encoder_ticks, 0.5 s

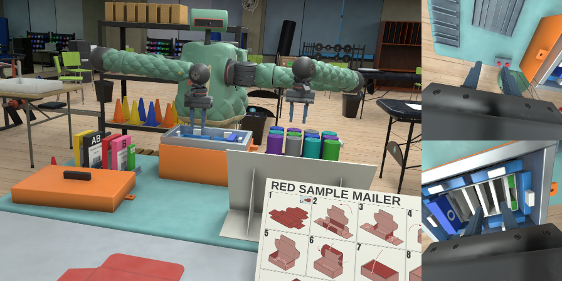R joints 98 10 -93 99 96 -86 83, 661 203 224, 0 0 -100, 10 -99 0, 36. L joints 86 91 -75 118 95 -99 34, 561 600 272, 0 0 -100, 13 -99 0, 40. Torso joints 578. Camera 2078 763 586, -91 -32 -27, -34 94 5
3158,2163,987,3179,3145,1064,2992,36,3030,3084,1191,3387,3124,918,2440,40,578

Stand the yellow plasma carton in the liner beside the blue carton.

3156,2300,976,3238,3138,1065,2925,36,3030,3085,1191,3386,3124,918,2438,41,577
